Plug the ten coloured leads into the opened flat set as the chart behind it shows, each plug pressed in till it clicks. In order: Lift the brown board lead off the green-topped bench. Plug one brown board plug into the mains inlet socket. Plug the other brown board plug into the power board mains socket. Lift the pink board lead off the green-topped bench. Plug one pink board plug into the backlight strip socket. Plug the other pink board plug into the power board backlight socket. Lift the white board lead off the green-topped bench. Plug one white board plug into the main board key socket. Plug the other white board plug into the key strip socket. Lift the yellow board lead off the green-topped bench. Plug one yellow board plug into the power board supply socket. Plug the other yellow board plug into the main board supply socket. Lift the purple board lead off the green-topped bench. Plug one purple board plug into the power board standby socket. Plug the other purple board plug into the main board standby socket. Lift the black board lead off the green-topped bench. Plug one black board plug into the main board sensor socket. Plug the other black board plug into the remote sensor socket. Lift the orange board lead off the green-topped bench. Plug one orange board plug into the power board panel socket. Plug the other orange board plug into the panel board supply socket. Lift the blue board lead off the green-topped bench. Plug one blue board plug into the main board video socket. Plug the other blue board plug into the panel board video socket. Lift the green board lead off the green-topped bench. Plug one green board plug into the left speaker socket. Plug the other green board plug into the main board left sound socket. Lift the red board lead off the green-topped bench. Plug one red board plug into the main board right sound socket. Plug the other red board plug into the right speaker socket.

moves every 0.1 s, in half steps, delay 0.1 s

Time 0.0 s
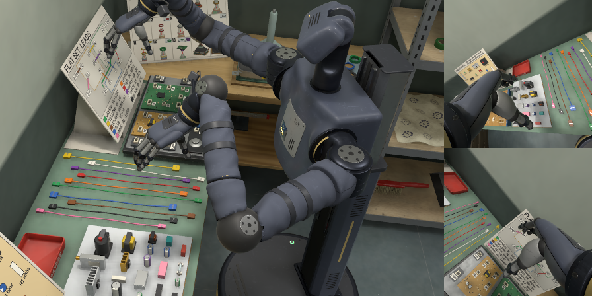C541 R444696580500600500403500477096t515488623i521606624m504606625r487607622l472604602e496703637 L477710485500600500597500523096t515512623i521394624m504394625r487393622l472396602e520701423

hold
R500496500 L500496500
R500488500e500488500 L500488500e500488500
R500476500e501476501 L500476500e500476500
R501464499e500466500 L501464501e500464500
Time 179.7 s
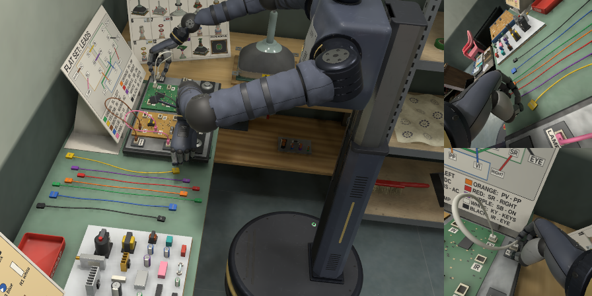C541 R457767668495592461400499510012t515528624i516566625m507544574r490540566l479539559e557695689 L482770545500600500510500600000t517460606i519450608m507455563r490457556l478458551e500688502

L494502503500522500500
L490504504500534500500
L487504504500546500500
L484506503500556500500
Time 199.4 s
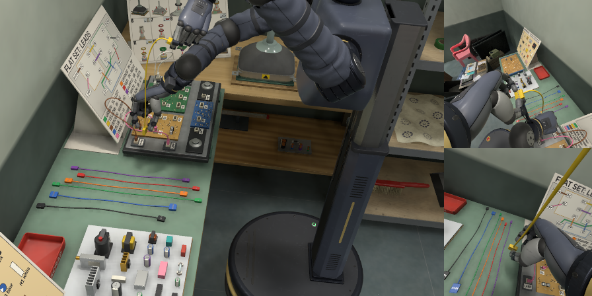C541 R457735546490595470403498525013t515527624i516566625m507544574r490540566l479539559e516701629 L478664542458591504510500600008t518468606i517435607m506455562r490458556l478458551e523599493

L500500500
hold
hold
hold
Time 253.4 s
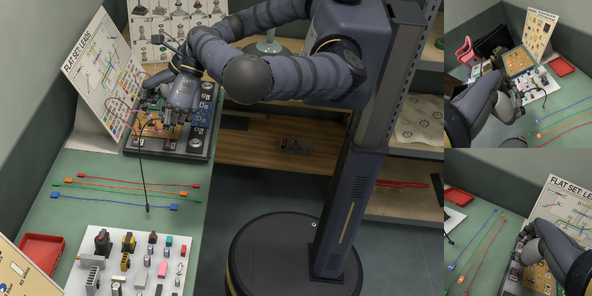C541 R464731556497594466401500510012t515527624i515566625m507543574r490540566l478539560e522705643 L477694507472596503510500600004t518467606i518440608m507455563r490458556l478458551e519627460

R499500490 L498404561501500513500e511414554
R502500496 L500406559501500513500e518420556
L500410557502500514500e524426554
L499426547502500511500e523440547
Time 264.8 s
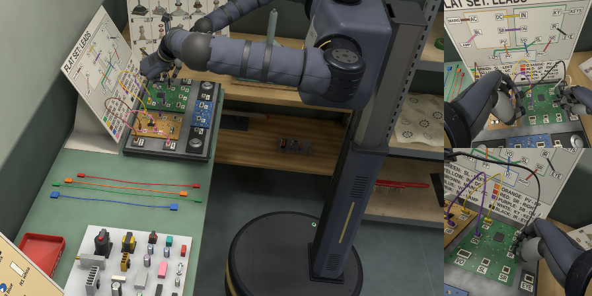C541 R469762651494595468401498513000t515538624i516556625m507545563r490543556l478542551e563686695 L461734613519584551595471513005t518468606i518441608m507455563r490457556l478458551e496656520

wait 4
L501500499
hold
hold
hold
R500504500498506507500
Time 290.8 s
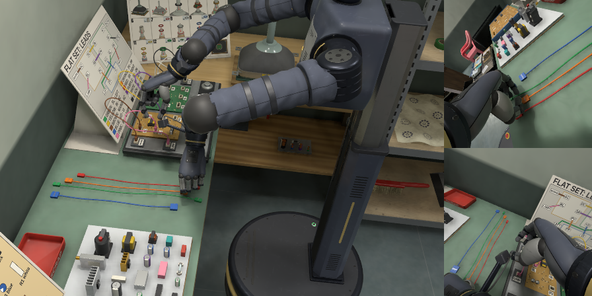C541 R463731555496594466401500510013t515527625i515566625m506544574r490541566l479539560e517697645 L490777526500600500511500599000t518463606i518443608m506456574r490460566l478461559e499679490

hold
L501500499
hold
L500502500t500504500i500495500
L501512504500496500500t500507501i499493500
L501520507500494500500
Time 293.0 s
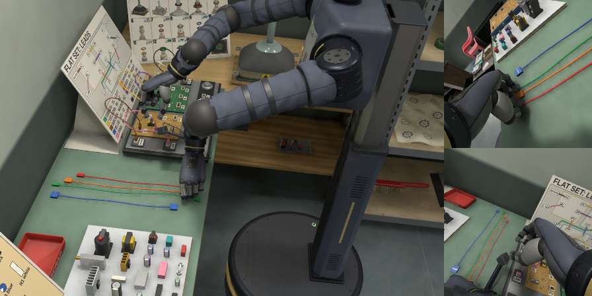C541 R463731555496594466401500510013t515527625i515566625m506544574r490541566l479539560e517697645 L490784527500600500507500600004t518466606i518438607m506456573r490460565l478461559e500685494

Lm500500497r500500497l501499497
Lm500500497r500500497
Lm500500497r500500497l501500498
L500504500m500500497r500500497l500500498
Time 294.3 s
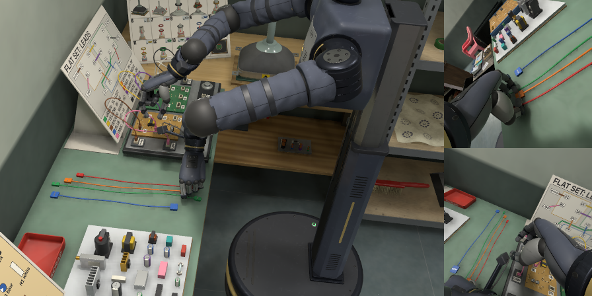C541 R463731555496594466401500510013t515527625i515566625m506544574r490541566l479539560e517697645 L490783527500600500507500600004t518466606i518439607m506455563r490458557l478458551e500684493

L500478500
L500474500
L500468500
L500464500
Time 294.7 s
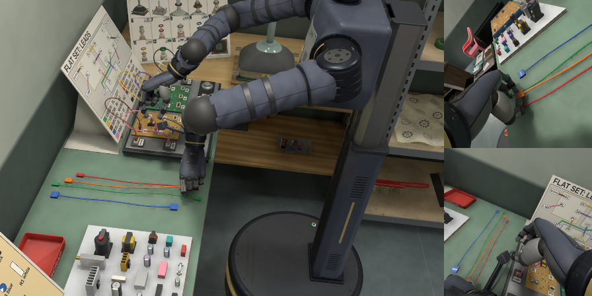C541 R463731555496594466401500510013t515527625i515566625m506544574r490541566l479539560e517697645 L490778527500600500508500600004t518466606i518439607m507455563r490458556l478458551e499680491

L500464500
L501468501
L500482500
L500494500
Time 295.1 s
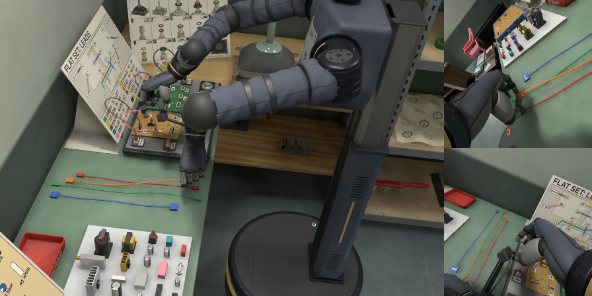C541 R463731555496594466401500510013t515527625i515566625m506544574r490541566l479539560e517697645 L490770527500600500508500600004t518466606i518439607m507455563r490458556l478458551e499676490

hold
hold
L500482500
L503458500500500503500
L504432499501502507500
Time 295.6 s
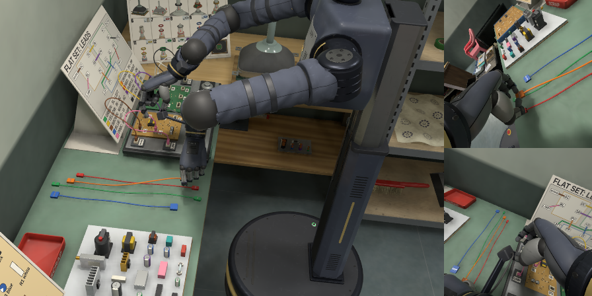C541 R463731555496594466401500510013t515527625i515566625m506544574r490541566l479539560e517697645 L490767527500600500507500600004t518466606i518439607m507455563r490458556l478458551e498674489

L506414500501502510500
L506400500501500510500
L507392499501500510500
L507388499501502510500e507428481
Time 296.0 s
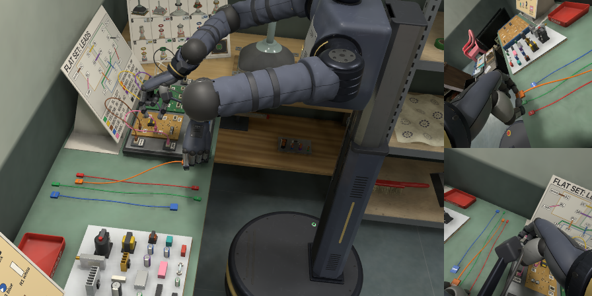C541 R463731555496594466401500510013t515527625i515566625m506544574r490541566l479539560e517697645 L491748527492600501508499600004t518466606i518439607m507455563r490458556l478458551e499661483

L506388500499502511500e506406492
L506388500499500511500e511392501
L504388502501500510500e521388503
L501392499501500510500e531396499
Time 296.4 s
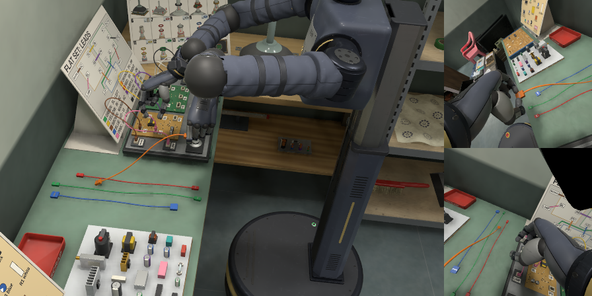C541 R463731555496594466401500510013t515527625i515566625m506544574r490541566l479539560e518697645 L492723527483599502509500600004t518466606i518439607m507455563r490458556l478458551e502639482

L493390498499500511500e537402494
L483392499501500513500e543406497
L474394501501500513500e547414495
L467396502501500513500e546432491
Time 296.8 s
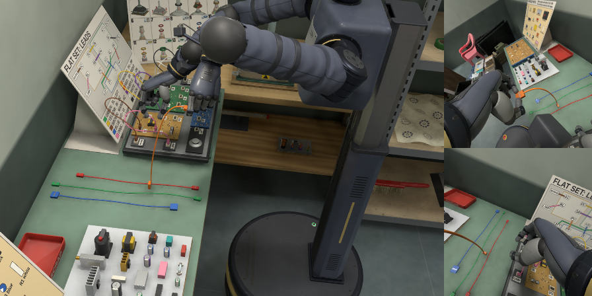C541 R463731555496594466401500510013t515527625i515566625m506544574r490541566l479539560e517697645 L489699527474597503510500600004t518466606i518439607m507455563r490458556l478458551e511618480

L466396501501500516500e548436494
L465396499501500516500e551436497
L466400501501500516500e545450497
L472418501501500513500e531468496
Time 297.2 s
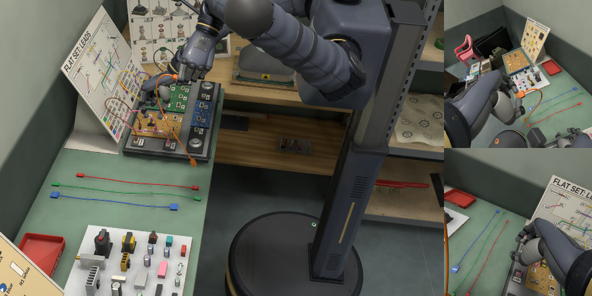C541 R463731555496594466401500510013t515527625i515566625m506544574r490541566l479539560e517697645 L481676527464593503510500600004t518466606i518439607m507455563r490458556l478458551e521606479

L479438500501500510500e528472502
L484462501e524474506
L493480501500500503500e518480508
L499490501500500503500
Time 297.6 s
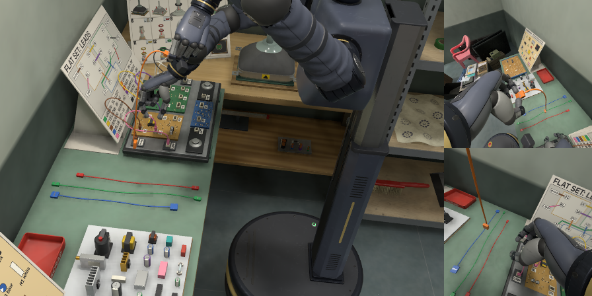C541 R463731555496594466401500510013t515527625i515566625m506544574r490541566l479539560e517697645 L477665527459591504510500600004t518466606i518439607m507455563r490458556l478458551e526601480

hold
hold
hold
hold
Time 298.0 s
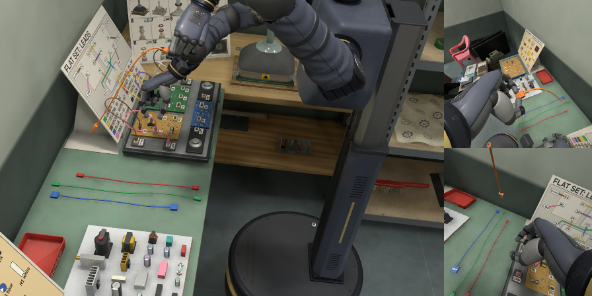C541 R463731555496594466401500510013t515527625i515566625m506544574r490541566l479539560e517697645 L477664527458591504510500600004t518466606i518439607m507455563r490458556l478458551e527600480

L500500500
hold
hold
hold
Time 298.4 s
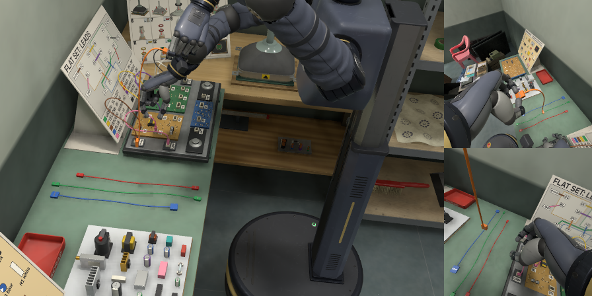C541 R463731555496594466401500510013t515527625i515566625m506544574r490541566l479539560e517697645 L477664527458591504510500600004t518466606i518439607m507455563r490458556l478458551e527600480

hold
hold
hold
hold
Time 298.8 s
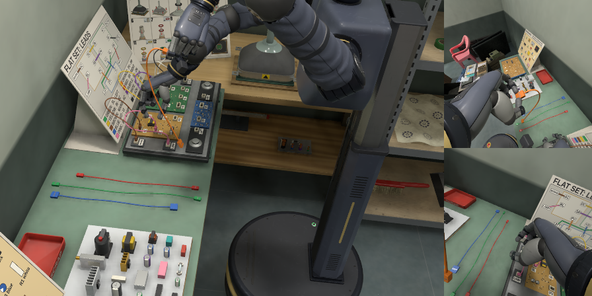C541 R463731555496594466401500510013t515527625i515566625m506544574r490541566l479539560e517697645 L477664527458591504510500600004t518466606i518439607m507455563r490458556l478458551e527600480

L500500500
hold
hold
hold
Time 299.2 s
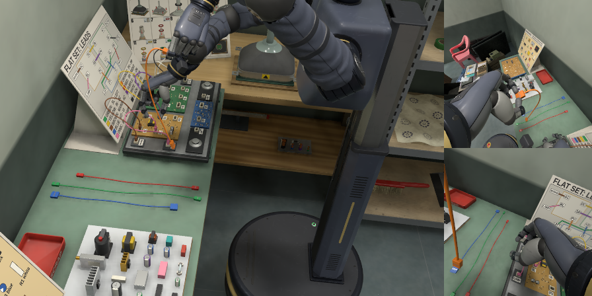C541 R463731555496594466401500510013t515527625i515566625m506544574r490541566l479539560e517697645 L477664527458591504510500600004t518466606i518439607m507455563r490458556l478458551e527600480

hold
hold
hold
hold
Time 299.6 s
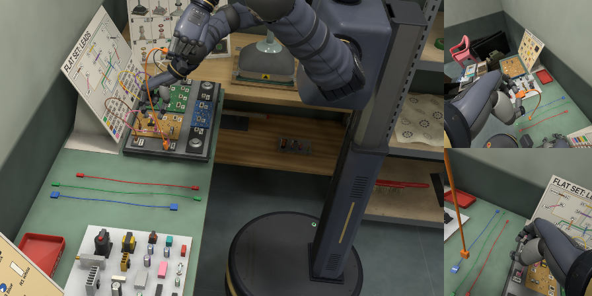C541 R463731555496594466401500510013t515527625i515566625m506544574r490541566l479539560e517697645 L477664527458591504510500600004t518466606i518439607m507455563r490458556l478458551e527600480

hold
hold
hold
hold
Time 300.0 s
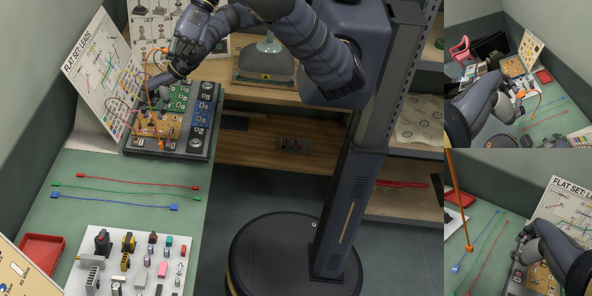C541 R463731555496594466401500510013t515527625i515566625m506544574r490541566l479539560e517697645 L477664527458591504510500600004t518466606i518439607m507455563r490458556l478458551e527600480

hold
hold
hold
hold
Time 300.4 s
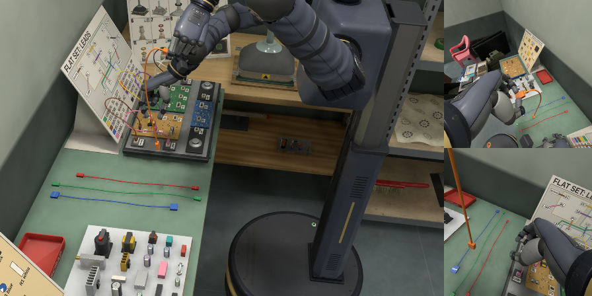C541 R463731555496594466401500510013t515527625i515566625m506544574r490541566l479539560e517697645 L477664527458591504510500600004t518466606i518439607m507455563r490458556l478458551e527600480

hold
hold
hold
hold
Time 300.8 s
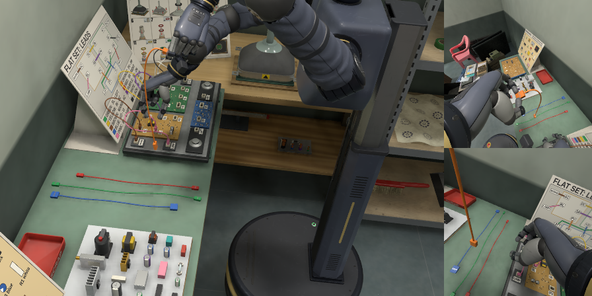C541 R463731555496594466401500510013t515527625i515566625m506544574r490541566l479539560e517697645 L477664527458591504510500600004t518466606i518439607m507455563r490458556l478458551e527600480

hold
hold
hold
hold
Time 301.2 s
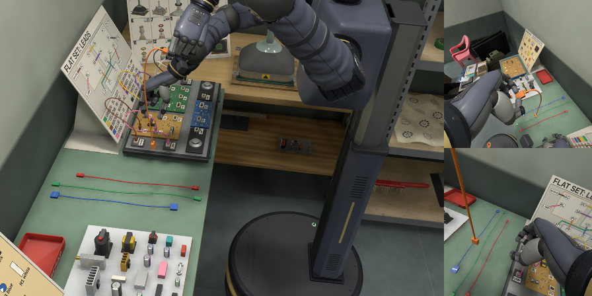C541 R463731555496594466401500510013t515527625i515566625m506544574r490541566l479539560e517697645 L477664527458591504510500600004t518466606i518439607m507455563r490458556l478458551e527600480

hold
hold
hold
hold
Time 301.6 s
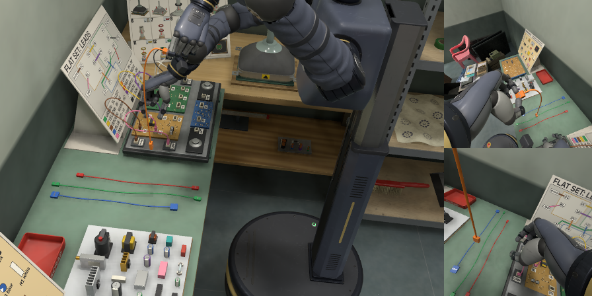C541 R463731555496594466401500510013t515527625i515566625m506544574r490541566l479539560e517697645 L477664527458591504510500600004t518466606i518439607m507455563r490458556l478458551e527600480

hold
hold
hold
hold
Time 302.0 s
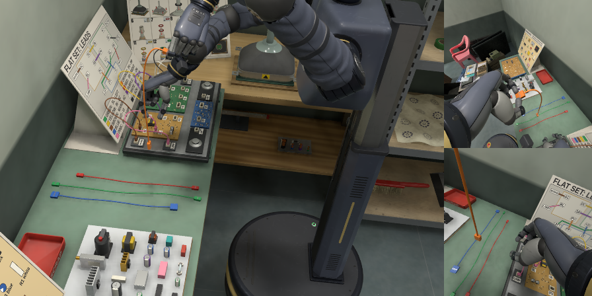C541 R463731555496594466401500510013t515527625i515566625m506544574r490541566l479539560e517697645 L477664527458591504510500600004t518466606i518439607m507455563r490458556l478458551e527600480

hold
hold
hold
hold
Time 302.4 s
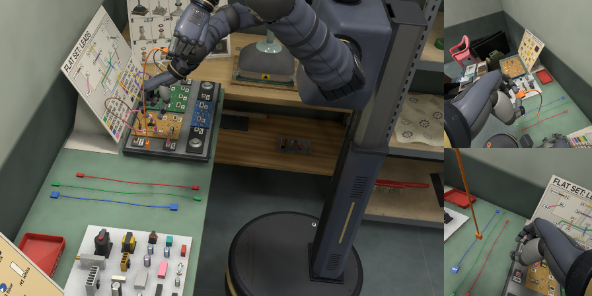C541 R463731555496594466401500510013t515527625i515566625m506544574r490541566l479539560e517697645 L477664527458591504510500600004t518466606i518439607m507455563r490458556l478458551e527600480

hold
hold
hold
hold
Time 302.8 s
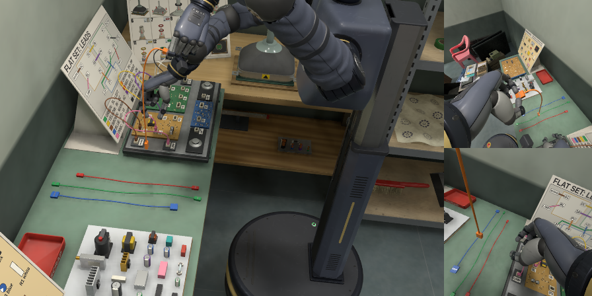C541 R463731555496594466401500510013t515527625i515566625m506544574r490541566l479539560e517697645 L477664527458591504510500600004t518466606i518439607m507455563r490458556l478458551e527600480

hold
hold
hold
hold
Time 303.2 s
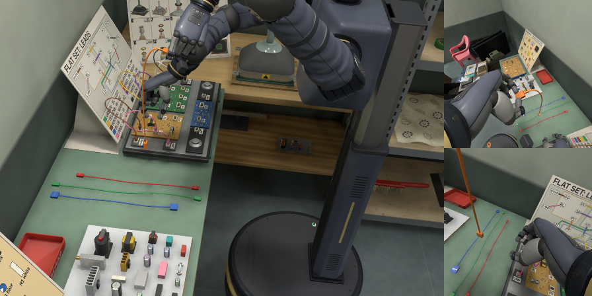C541 R463731555496594466401500510013t515527625i515566625m506544574r490541566l479539560e517697645 L477664527458591504510500600004t518466606i518439607m507455563r490458556l478458551e527600480

hold
hold
hold
hold
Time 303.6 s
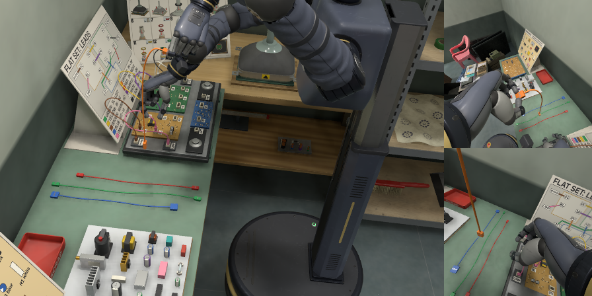C541 R463731555496594466401500510013t515527625i515566625m506544574r490541566l479539560e517697645 L477664527458591504510500600004t518466606i518439607m507455563r490458556l478458551e527600480

hold
R499502487
R496506471
R494512452500502497500
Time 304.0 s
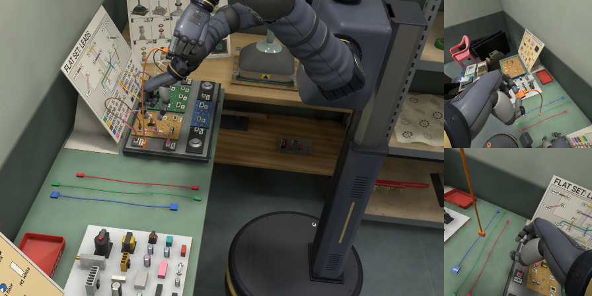C541 R463732552496594466401500510013t515527625i515566625m506544574r490541566l479539560e517697642 L477664527458591504510500600004t518466606i518439607m507455563r490458556l478458551e527600480

R492516437500504497500
R490516426500506497500e486500424
R489514421e489498421
R492506434e492496434
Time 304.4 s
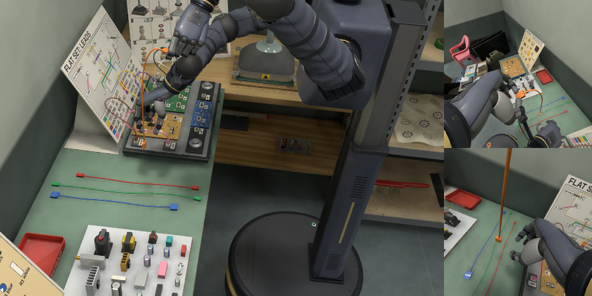C541 R461735537498594466401502513013t515527625i515566625m506544574r490541566l479539560e514698626 L477664527458591504510500600004t518466606i518439607m507455563r490458556l478458551e527600480

R495502456500502500500e495494456
R497498476
R498498489
hold
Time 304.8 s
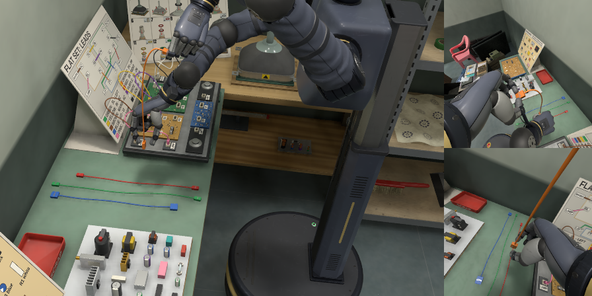C541 R460735530498594466401502514013t515527625i515566625m506544574r490541566l479539560e513697619 L477664527458591504510500600004t518466606i518439607m507455563r490458556l478458551e527600480

hold
R501500499
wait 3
R499500501499500501500t500506500i500496500
R496500501500498503500
Rt500506500i500496500
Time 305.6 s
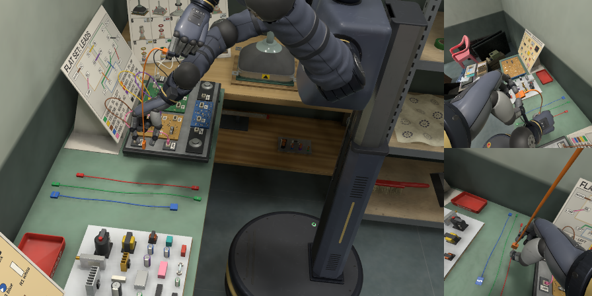C541 R459735530497594466401502514009t515530625i515564625m506544574r490541566l479539560e513697620 L477664527458591504510500600004t518466606i518439607m507455563r490458556l478458551e527600480

Rt500505500i500495500
Rt500505500
Rt500505500i500495500
Rt500505500i501495500
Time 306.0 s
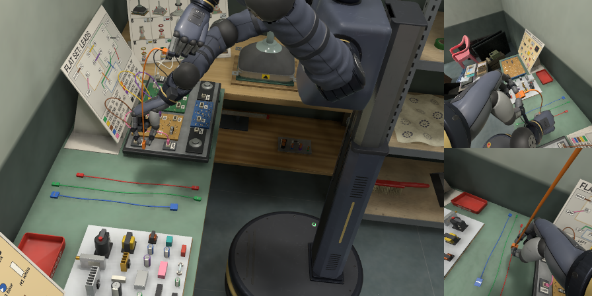C541 R459735530497594466401501513000t515536625i516559625m506544574r490541566l479539560e513697620 L477664527458591504510500600004t518466606i518439607m507455563r490458556l478458551e527600480

Rt500502500i500498500
Rt501505498i501495498r500500499l500500499
Rt501510496i501491496m500500497r500500497l500500497
R503500503t501512495i502489495 L501502501
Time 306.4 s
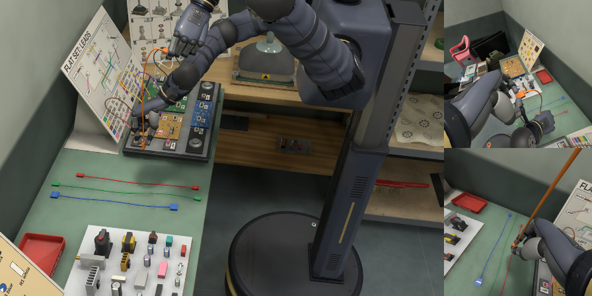C541 R459735530497594466401501513000t515538625i516557626m506544574r490541566l479540559e513697620 L477664527458591504510500600004t518466606i518439607m507455563r490458556l478458551e527600480

R509498516i502490496m500500497r500500497l500500497 L500514508501508499500
R518498535i502489496m500500497r500500497 L496530517503516497500
R531500561m500500497r500500497l501501498 L494550527506528497500
R542500583500498500500m500500497r500500497l501501498 L492568536509538495500
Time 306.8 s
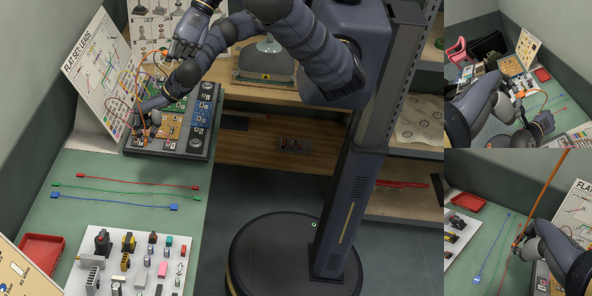C541 R462735535496594466401501513000t515539624i516557625m506544570r490541562l479540555e515699628 L476668530459591509518498598004t518466606i518439607m507455563r490458556l478458551e524603479

R550500600e525508606 L492582545510546493500
R555500609501498501500m500500497r500500497l500500498e533500615 L490590549510550493500
R559500611e543498617 L489594550510552493500
R560498612501498499500m500500497r499501498l500500498e553494613 L489594550512552495500
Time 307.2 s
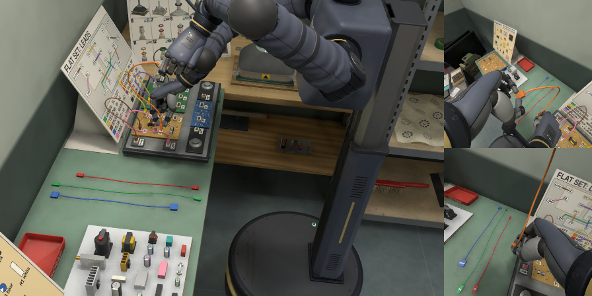C541 R473735557495594466401499512000t515539624i516557625m507544566r491541559l479541553e522700652 L474687540471592528550490586004t518466606i518439607m507455563r490458556l478458551e516613477

R558500612501496499500e563488613 L489594550512552495500
R553502611m500501497r500501499l500501499e572482610 L489596550512552492500
R539512607e577478601 L487596552512552492500
R521524602r500501499e575474586 L486596550512552495500
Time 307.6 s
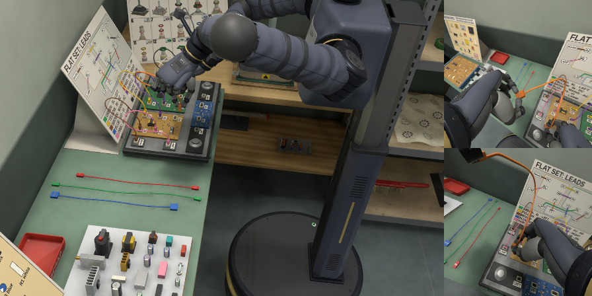C541 R485735581496594466401499511000t515539624i516557625m507545563r490541557l479541551e537697675 L473708552490590543578480559004t518466606i518439607m507455563r490458556l478458551e509627476

R494542592501498499500 L486596550512552495500
R470560581 L486592550512550495500e471584504
R455578564 L488574540509540495500e479570503
R455588549 L490554528507528496500
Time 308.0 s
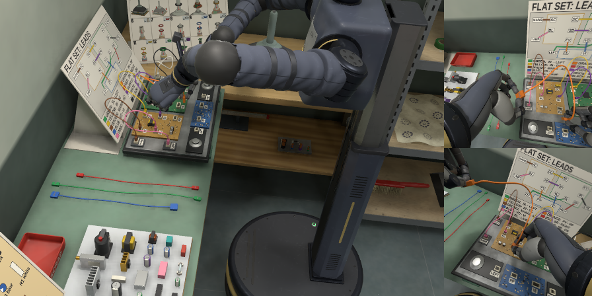C541 R482746600497594467400500510000t515539624i516557625m507545562r490542556l478541551e548694685 L471728564512586550593473524004t518466606i518439607m507455563r490458556l478458551e503643477

R472578525 L493532517504518499500
R491560508 L497518508503508500500
R500536500
R501516499
